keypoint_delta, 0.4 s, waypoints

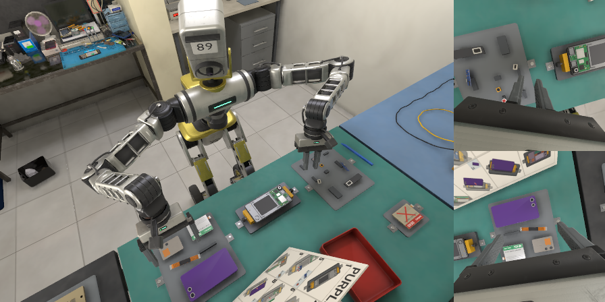R -178 630 199, 18 94 -30, -86 0 -51, 110. L 247 681 489, 2 95 -32, -100 0 -7, 23. Base. Camera 763, -5 76 64, 100 7 0

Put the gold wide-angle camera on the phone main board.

R500500500 L533504544545501493531501535 B500500500
